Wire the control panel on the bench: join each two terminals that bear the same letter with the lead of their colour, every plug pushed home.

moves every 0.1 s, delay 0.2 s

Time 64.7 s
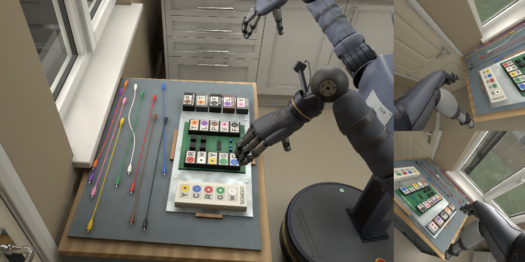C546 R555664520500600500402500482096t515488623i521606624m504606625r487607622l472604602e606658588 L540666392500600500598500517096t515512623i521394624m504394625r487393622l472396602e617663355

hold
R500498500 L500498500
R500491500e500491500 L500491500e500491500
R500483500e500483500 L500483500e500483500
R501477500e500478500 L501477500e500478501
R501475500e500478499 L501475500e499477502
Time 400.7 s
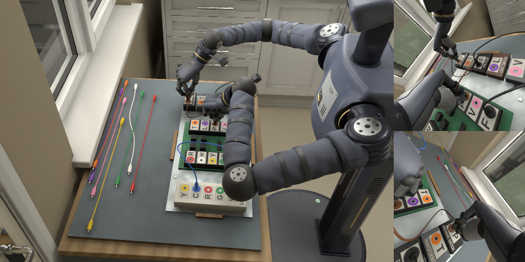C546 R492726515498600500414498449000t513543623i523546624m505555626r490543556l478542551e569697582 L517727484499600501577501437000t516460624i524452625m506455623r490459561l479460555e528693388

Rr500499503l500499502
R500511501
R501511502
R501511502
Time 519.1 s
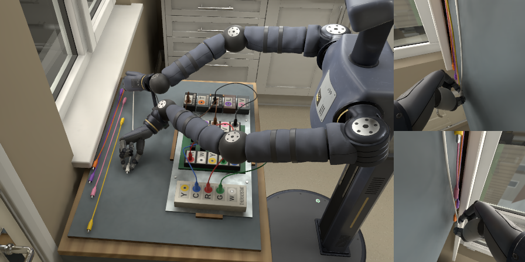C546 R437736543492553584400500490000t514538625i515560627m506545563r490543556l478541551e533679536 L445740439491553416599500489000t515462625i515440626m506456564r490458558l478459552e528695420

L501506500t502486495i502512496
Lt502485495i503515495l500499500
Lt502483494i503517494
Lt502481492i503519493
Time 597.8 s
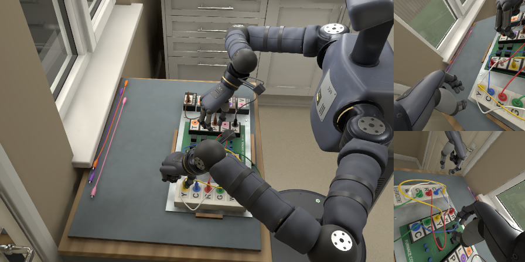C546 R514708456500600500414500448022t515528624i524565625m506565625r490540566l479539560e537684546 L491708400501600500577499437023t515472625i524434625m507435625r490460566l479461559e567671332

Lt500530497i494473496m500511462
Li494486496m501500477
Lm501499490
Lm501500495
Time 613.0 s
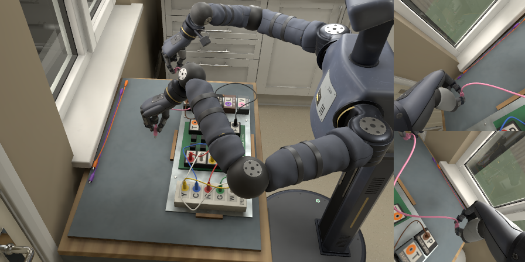C546 R483698517504599510405507470000t511540623i520558627m506545563r490543556l478542551e552679573 L472698444496600491599503490000t514462624i516442626m507455563r490457556l478458551e530669374

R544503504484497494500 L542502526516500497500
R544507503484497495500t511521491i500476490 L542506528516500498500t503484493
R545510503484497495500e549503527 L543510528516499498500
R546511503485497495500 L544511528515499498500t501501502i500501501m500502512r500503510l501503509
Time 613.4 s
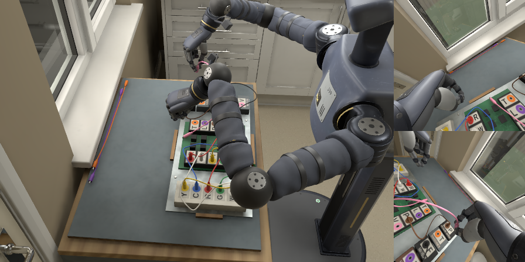C546 R503697518511599486407505464000t512539624i520558627m506545563r490543556l478542551e567683585 L490697456500599517600502491000t514457623i517448624m507455563r490457556l478458551e532672369

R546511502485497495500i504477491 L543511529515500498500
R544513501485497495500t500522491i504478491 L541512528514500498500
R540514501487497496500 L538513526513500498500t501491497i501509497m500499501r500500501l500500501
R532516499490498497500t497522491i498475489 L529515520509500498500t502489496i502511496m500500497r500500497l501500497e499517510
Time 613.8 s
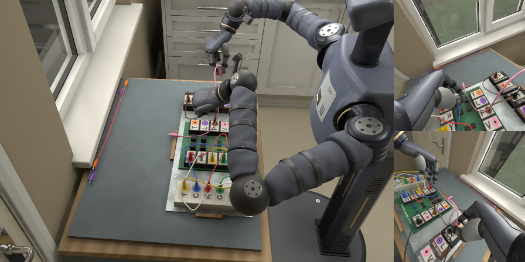C546 R523701518518592466409502459000t523538624i519559627m506545563r490543556l478542551e589683596 L509702469502592539600501492000t515459625i517447626m507457573r490460565l479461559e532681370

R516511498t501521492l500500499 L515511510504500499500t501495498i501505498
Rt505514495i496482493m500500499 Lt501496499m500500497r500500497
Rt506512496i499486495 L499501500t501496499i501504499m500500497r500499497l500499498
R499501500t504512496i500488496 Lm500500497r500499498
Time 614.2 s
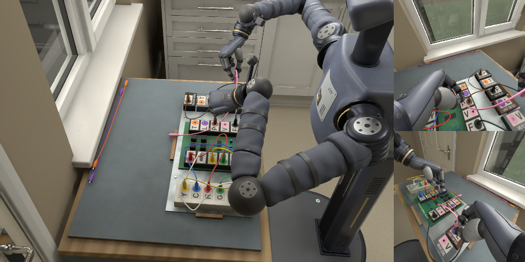C546 R534706518521587456410500457000t515538624i518559627m506545563r490543556l478542551e607676600 L520706477503587549600501493000t515459624i517448625m507457571r490460563l479461557e531688374

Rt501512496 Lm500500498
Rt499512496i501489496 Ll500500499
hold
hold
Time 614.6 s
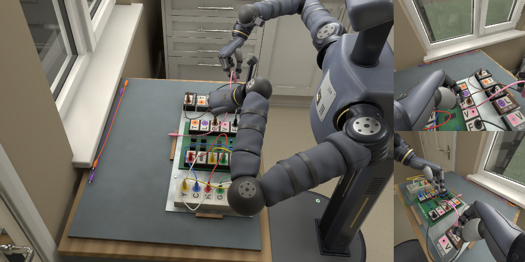C546 R534706518522587456410500456000t519538625i516559627m506545562r490543556l478542550e607677600 L519707477503587549600500493000t515459624i517447626m507456568r490459561l479460555e531688374

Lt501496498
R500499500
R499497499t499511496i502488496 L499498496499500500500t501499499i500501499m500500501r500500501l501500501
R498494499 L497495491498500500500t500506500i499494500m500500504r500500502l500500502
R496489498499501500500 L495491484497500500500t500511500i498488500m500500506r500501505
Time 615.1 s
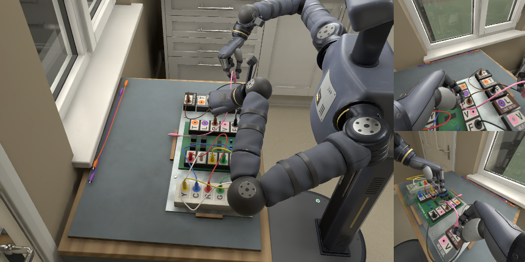C546 R534706518522587456410501457000t518538624i515559626m506545562r490543556l478542550e607677600 L519707477503587549600500493000t515459624i517448626m507456568r490459561l478460555e531688374

R494483498499502500500 L492487477495500501500t500511500i498489500l500500502
R492478497499503500500t499512496 L489483470493500501500r500500502l500500502
R491475496499503500500 L487481466492500500500r500500501
R490474495498502499500 L485480463491500500500l500500501
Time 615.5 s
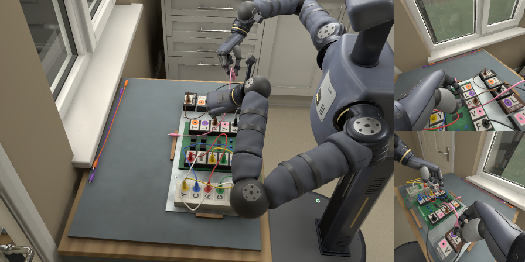C546 R532702517521587455409500458000t518538624i516559626m506545562r490543556l478542550e604678600 L517703470503590544600501493006t515468624i516438626m507457573r490460565l478460557e533684370

R488474495498502499500 L484481463491500501500
R486475493499503500500 L482485464491500501500l501500501e513482478
R483475490499503500500 L479489465491500501500t500499500e512485483
R480475486498503500500 L476493466491500500500l500501501
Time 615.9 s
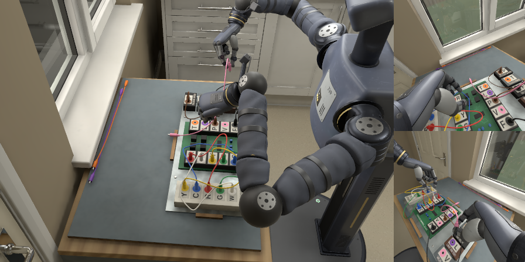C546 R528691515520585452408500461000t517538624i515559626m506545562r490543556l478542550e596680598 L511695454502595532600500493010t515471624i515436625m507456574r490460566l478460558e537677360

R477475484498504499500t499512496 L472497467490500500500
R476476483498504499500 L470499468490500501500
R476476482498503500500 L470499468490500501500
R476476481498503500500 L470499468490500501500l501500500
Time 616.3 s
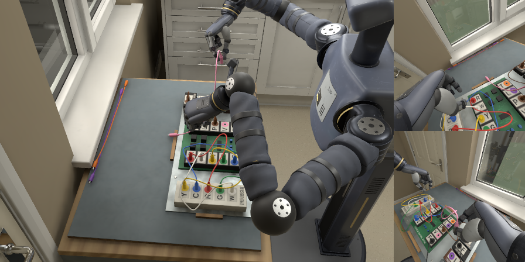C546 R519679510518584449406500466000t516538624i515559626m506545562r490543556l478542550e580681593 L500692439502598519600500493009t515470624i515436625m507456574r490460566l478461560e542672353

R476475481498504500500 L470500468490500501500
R476476482498504500500 L470500468490500501500
R476476482498504500500 L471500469490500502500
R476478481499504500500 L473502472491500502500
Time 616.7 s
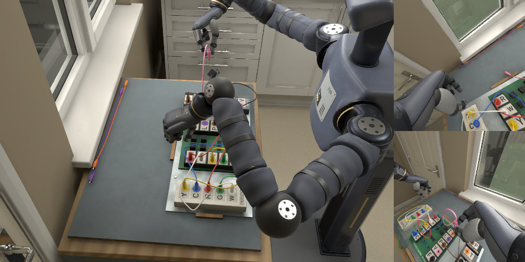C546 R508669501516583446404500471000t515538624i516559626m506545562r490543556l478542550e565678584 L487692424501600504600500492009t515470624i515436625m507456574r490460566l479461560e544671351

R476480480499503500500 L475504475492500501500
R476483478498503500500 L479507480492500501500e499497502
R476485477498504500500e490493488 L482510485493500501500e498498502
R477488476498504500500e482487477 L485512489494500501500
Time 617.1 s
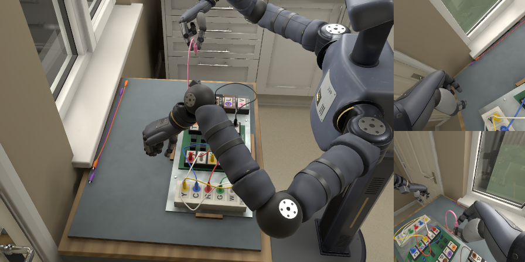C546 R497659493514581444403500476000t515538624i516559626m506545562r490543556l478542550e553673574 L475692411499600490600500492009t515470624i515436625m507456574r490460566l479461560e544670351

R477488475499503500500t501514495i502486496m500500501e482489475 L486512491494500501500
R477488474498503500500t501513495i502487496 L486513491494500501500
R477489475498503500500t501512496i502488496 L486514491494500501500
R477489475498503500500t501513495i502486495 L487514492494500501500
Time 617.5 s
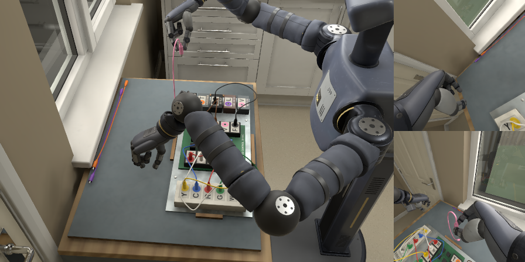C546 R487653482511580441402500481000t515538624i515559626m506545562r490543556l478542550e545667564 L468697405499598480600500492009t515470624i515436625m507456574r490460566l479461560e543670352

R477488475498504500500t501511496i502487496 L487513491495500501500
R478489475499504500500t501513496i502486496 L487513490495500500500
R478490475499503500500t502516494i503484494 L487512491494500500500
R480490477498503500500t501512496i502488496 L488511493495500501500
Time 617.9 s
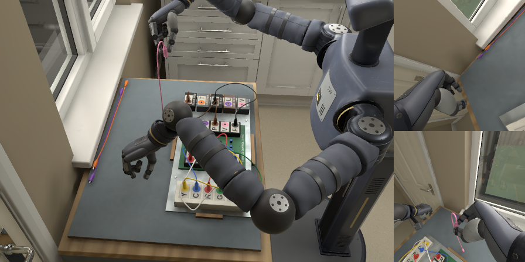C546 R477648471509578438401500485000t515538624i515559626m506545563r490543556l478542550e539661552 L461703401498596472600500492009t515470624i515436625m507456574r490460566l479461560e541672354

R481492480i502487496 L490510494496500501500
R484494483499502500500i502488497 L494507496497500501500
R487496485 L496505498498500500500
R490498488 L498503499
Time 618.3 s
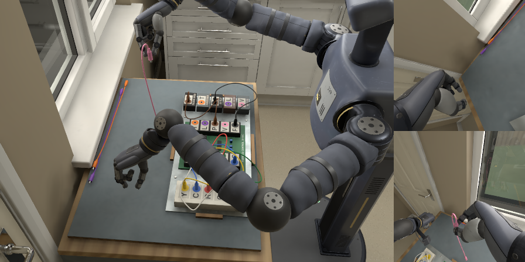C546 R467644461507577436401500489000t515539624i516559626m506545563r490543556l478542550e535656540 L456708397497594465600500492009t515470624i515436625m507456574r490460566l479461560e540673356

R491500490
R491500490 L501501500
R491499490
R493499491 L500501500
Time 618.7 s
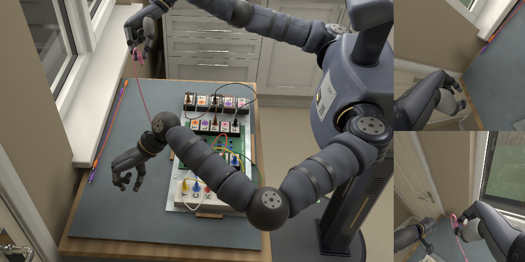C546 R462643455507577436401501490000t514539624i516559627m506545563r490543556l478542550e534653532 L455710396497593463600500492009t515470624i515436625m507456574r490460566l479461560e539674357

R494500492
R495500495
R497500496t503511496 L500500500
hold
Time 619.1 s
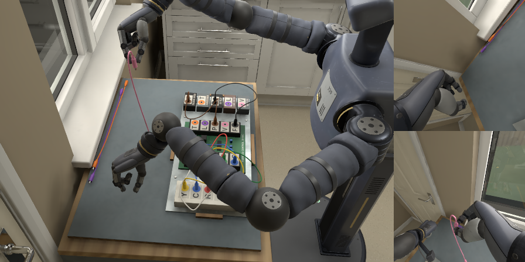C546 R459643451507577436401500490000t514539624i516559627m506545563r490543556l478542550e533652526 L455710396497593463600500492009t515470624i515436625m507456574r490460566l479461560e539674357

hold
R500499500
hold
hold
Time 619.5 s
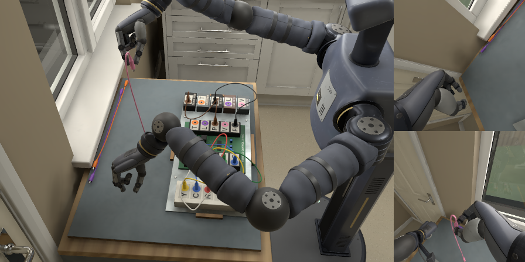C546 R458643450507577436401500490000t514539624i516560627m506545563r490543556l478542550e533651524 L455710396497593463600500492009t515470624i515436625m507456574r490460566l479461560e539674357

hold
hold
hold
hold
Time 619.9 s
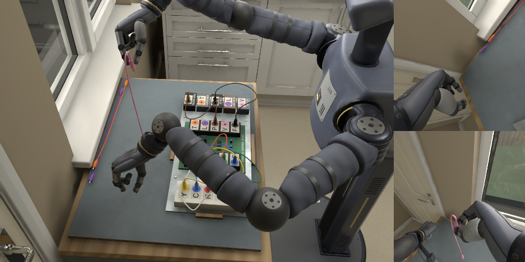C546 R458643450507577436401500490000t514539624i516560627m506545563r490543556l478542550e533651524 L455710396497593463600500492009t515470624i515436625m507456574r490460566l479461560e539674357

Rt504511496
hold
hold
hold
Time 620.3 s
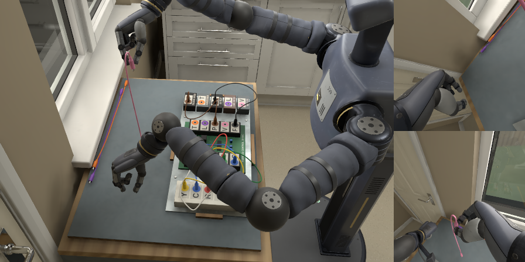C546 R458643450507577436401500490000t515539624i516560627m506545563r490543556l478542550e533651524 L455710396497593463600500492009t515470624i515436625m507456574r490460566l479461560e539674357

hold
hold
hold
hold
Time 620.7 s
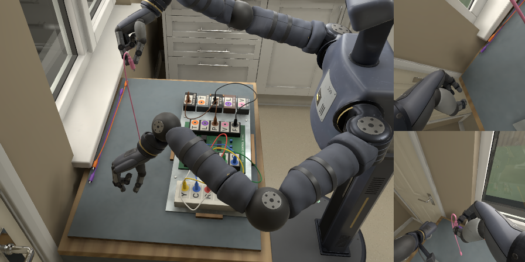C546 R458643450507577436401500490000t516539624i516560627m506545563r490543556l478542550e533651524 L455710396497593463600500492009t515470624i515436625m507456574r490460566l479461560e539674357

hold
hold
hold
hold
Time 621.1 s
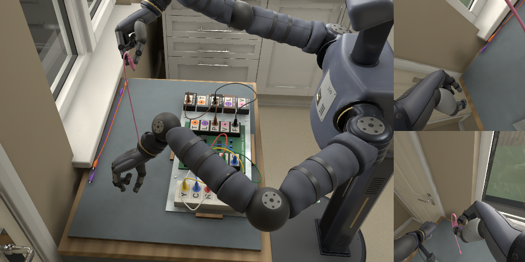C546 R458643450507577436401500490000t516539624i516560627m506545563r490543556l478542550e533651524 L455710396497593463600500492009t515470624i515436625m507456574r490460566l479461560e539674357

hold
Rt500511497i501487496
hold
hold
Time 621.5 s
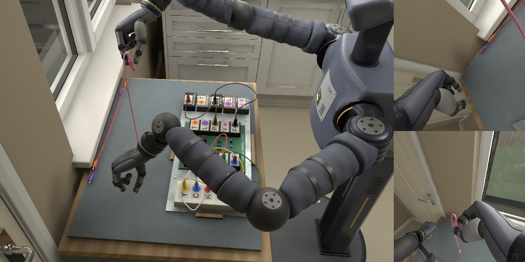C546 R458643450507577436401500490000t516539624i516560627m506545563r490543556l478542550e533651524 L455710396497593463600500492009t515470624i515436625m507456574r490460566l479461560e539674357

hold
hold
hold
hold
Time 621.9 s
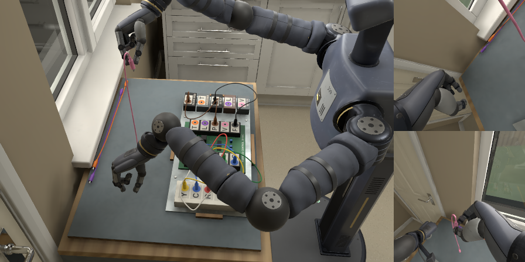C546 R458643450507577436401500490000t515539624i515559627m506545563r490543556l478542550e533651524 L455710396497593463600500492009t515470624i515436625m507456574r490460566l479461560e539674357

hold
hold
hold
hold
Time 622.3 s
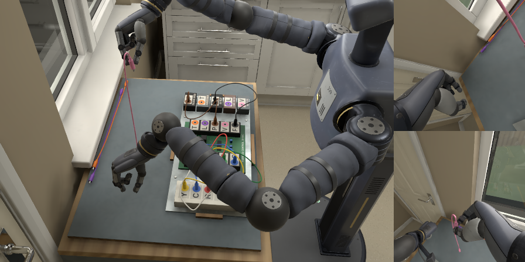C546 R458643450507577436401500490000t515539624i515559627m506545563r490543556l478542550e533651524 L455710396497593463600500492009t515470624i515436625m507456574r490460566l479461560e539674357

hold
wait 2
R500501503
R501503506500501500500 L501500501
R501506510 L501500502
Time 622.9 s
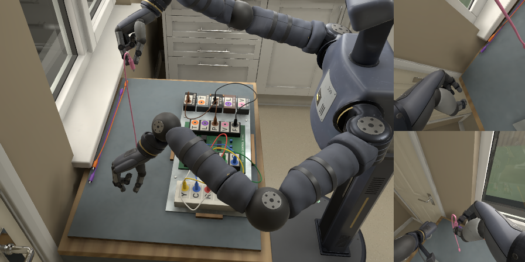C546 R458643450507577436401500490000t515539624i515559627m506545563r490543556l478542550e533651524 L455710396497593463600500492009t515470624i515436625m507456574r490460566l479461560e539674357

R501508514499501500500 L500500503
R501511518499501500500 L500500504
R502512521499501500500e502510524 L501500504
R502512522499501500500e503511524 L501500504499500501500
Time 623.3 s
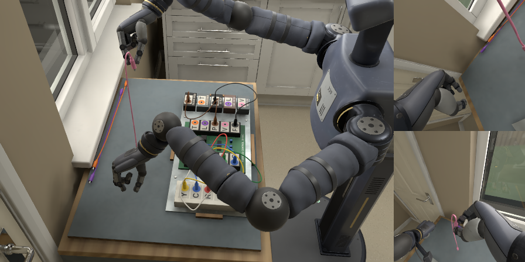C546 R458645454506576436400500491000t515539624i515559627m506545563r490543556l478542550e533654529 L455710397497593463600500492009t515470624i515436625m507456574r490460566l479461560e539674357

R502511523 L501499505
R502512524500501500500 L501500507
R502511526500502500500 L501501508
R503511529 L501502511
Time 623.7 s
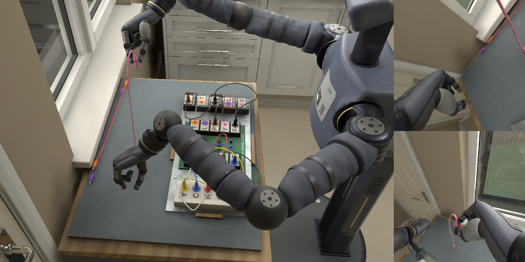C546 R459651463505575435400500493000t515539624i515559627m506545563r490543556l478542550e534659539 L455710398496593463600501492009t515470624i515436625m507456574r490460566l479461560e538675358

R503510531499501500500 L501501513
R503510532 L501501513
R503510532499501500500 L501502513
R503512531 L502502515
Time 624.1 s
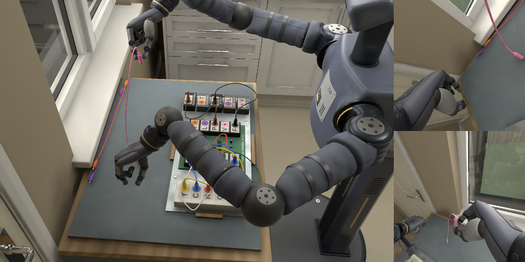C546 R460656475503575434400500495000t515539624i515559627m506545563r490543556l478542550e537665549 L456711403497593463600501492009t515470624i515436625m507456574r490460566l479461560e537675360

R503513532500501499500e512508523 L502502517e493498511
R503514533499502499500 L501503520e493497512
R503515533 L501503522
R502517533500501500500 L501503524
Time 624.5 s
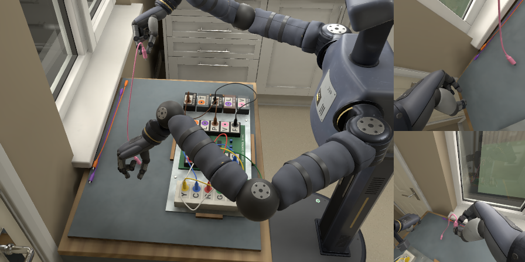C546 R461661489502574433400500497000t515539624i515559627m506545563r490543556l478542550e542670559 L456712409497593463600501492009t515470624i515436625m507456574r490460566l479461560e534675364

R502517533500501500500 L501503524
R503518532499502500500 L502504525
R503519532 L502504525
R503520532499501500500 L501504525
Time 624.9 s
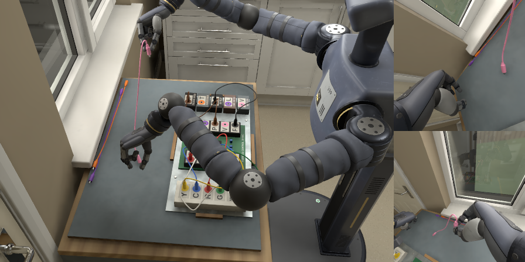C546 R462668504501574433400500499000t515539624i515559627m506545563r490543556l478542550e547676567 L456713420497593463600501492009t515470624i515436625m507456574r490460566l479461560e531675371

R503522530499501500500 L501504526
R503523529500502500500 L502505527
R503523529 L502505527e494500521
R503523528499501500500 L502505527e494498522
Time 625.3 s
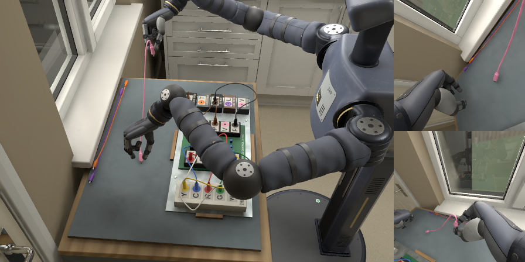C546 R463677518499573431400500501000t515539624i515559627m506545563r490543556l478542550e554682574 L457715431497593463600501492009t515470624i515436625m507456574r490460566l479461560e528676379

R502524528499501500500 L501504526
R502525527499502500500 L501505526
R502524525 L501505525
R502524524500501500500e513506508 L502505524
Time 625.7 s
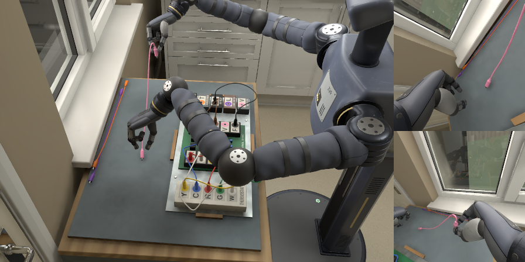C546 R464687530498572431400500503000t515539624i515559627m506545563r490543556l478542550e561687579 L458717443497593463600501492009t515470624i515436625m507456574r490460566l479461560e525677389

R502524523500501500500 L502505523
R502524522 L502505523
R502524521499501500500 L502505523
R502522519499502500500 L501505520
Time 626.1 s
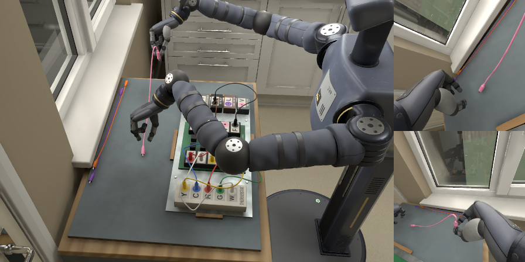C546 R465698541496572431400500505000t515539624i515559627m506545563r490543556l478542550e566690583 L458720453497593463600501492009t515470624i515436625m507456574r490460566l479461560e524678398

R502518516 L501504517
R501512511 L501502512
R501507506 L500501507
R500503502 L500501503
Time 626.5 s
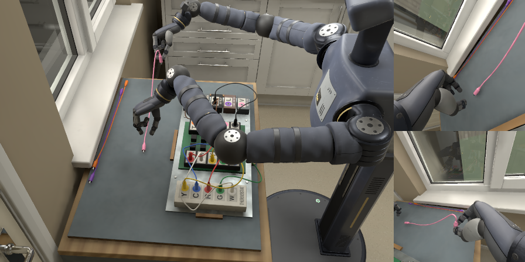C546 R465707549495571430400500507000t515539624i515559627m506545563r490543556l478542550e570694584 L459722462497593462600500492009t515470624i515436625m507456574r490460566l479461560e524679407

R500501501t500511496
hold
hold
hold
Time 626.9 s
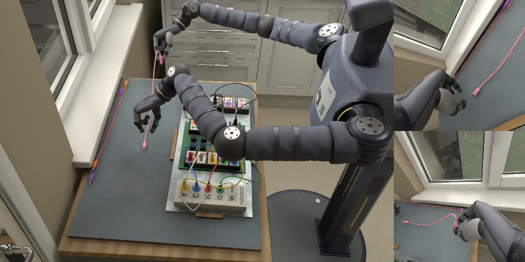C546 R465709551495571430400500507000t515539624i515559627m506545563r490543556l478542550e570695584 L459722464497593463600501492009t515470624i515436625m507456574r490460566l479461560e524679409

hold
L500502501497501500500
L499506502492503501500
L498510503488504502500
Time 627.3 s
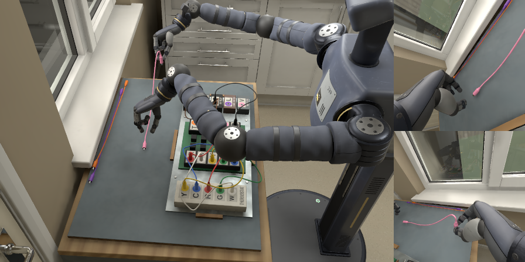C546 R465709551495571430400500507000t514539624i515559627m506545563r490543556l478542550e570695584 L459722464497593463600501492009t515470624i515436625m507456574r490460566l479461560e524679409

L498512504485506503500
L498514503483507503500
L498514503482507504500
L498514503483506504500
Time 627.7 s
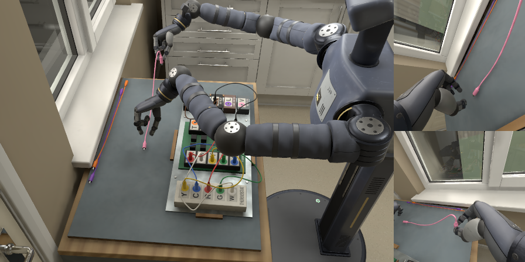C546 R465709551495571430400500507000t514539624i515559627m506545563r490543556l478542550e570694584 L458726465492585448599501486009t515470624i515436625m507456574r490460566l479461560e524680415

L498515504483506503500e507516519
L498515503483507503500e507522518
L498516502485506503500e508521514
L498515501489504503500e508518510
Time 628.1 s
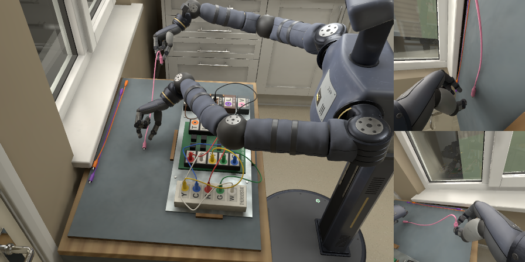C546 R465709551495571430400500507000t514539624i515559627m506545563r490543556l478542550e570695584 L456731466482568429597501476009t515470624i515436625m507456574r490460566l479461560e526684424

L499514501493503502500
L498511501
L497508500
L494504499500500500500
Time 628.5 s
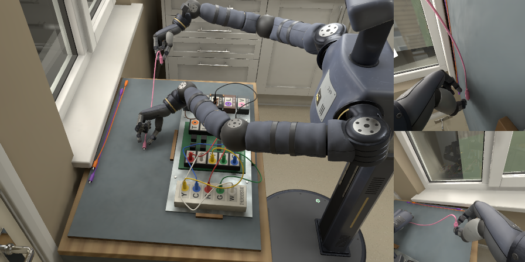C546 R465709551495571430400500507000t514539624i515559627m506545563r490543556l478542550e570695584 L455737466474554420595500470009t515470624i515436625m507456574r490460566l479461560e529692429

L492502499
L493502500
L495503500
L498507499t501499501
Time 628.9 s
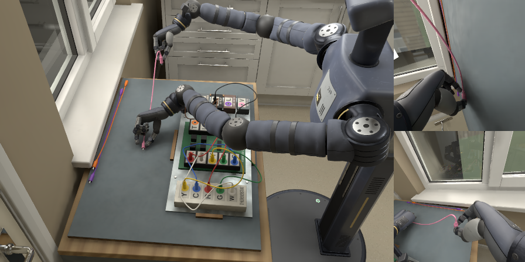C546 R465709551495571430400500507000t514539624i515559627m506545563r490543556l478542550e570695584 L453740466474553419595500469009t515470624i515436625m507456574r490460566l479461560e531693432

Rt502511496 L499510499
L500510499
L500512499t501495500i500503501
Lt501493499
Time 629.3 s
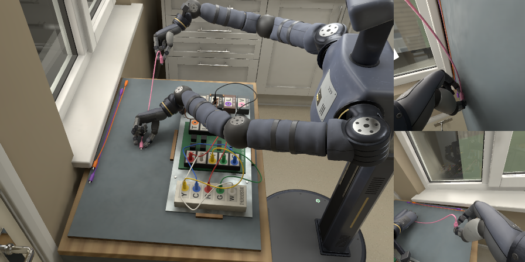C546 R466709551495571430400500507000t514539624i515559627m506545563r490543556l478542550e570694584 L452741466474553419595500469010t514471625i515437625m507456574r490460566l479461560e532694433

Li501506500
Lt501493499i501508499
L500512498t501496500i501509499
Lt501500500i501505499
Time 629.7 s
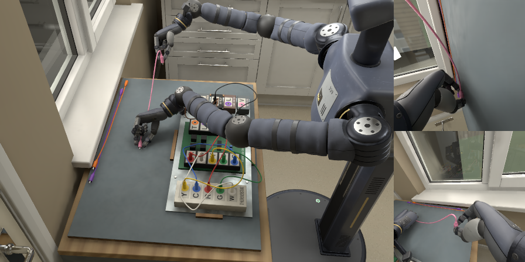C546 R466709551495571430400499507000t514539624i515559627m506545563r490543556l478542550e570695584 L452741466473552419595502469004t514466624i515438626m507456574r490460566l479461560e532694434

Lt502496498i502510497m500500499r500500499l500500499
Lt502490496i503515494m500500497r500500497l500500497
L501511498t502487495i503518493
L501506498m500500497r500500497l501500497
